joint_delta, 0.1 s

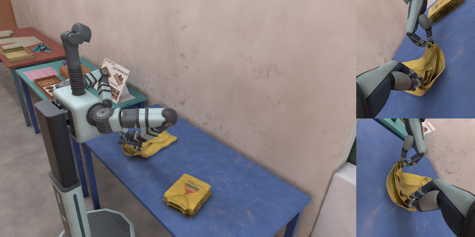R joints 102 44 20 143 -18 44 -94, 298 -106 95, -1 10 -100, 73 68 6, 0, tips 13 31 105, 18 43 106, 1 44 105, -11 41 103. L joints 92 24 47 139 18 58 -52, 297 16 93, -2 -10 -100, -76 64 -5, 0, tips 12 -37 105, 19 -43 106, 1 -42 104, -11 -38 102. Torso joints 806. Base. Camera -481 -1304 1151, 59 63 -51, 74 -68 2

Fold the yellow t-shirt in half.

R595450493505579477640500t507543472i496473484m503488493r501498499 L570486515504579439607500t508459472i495528484m503510495r500500500 B500500500
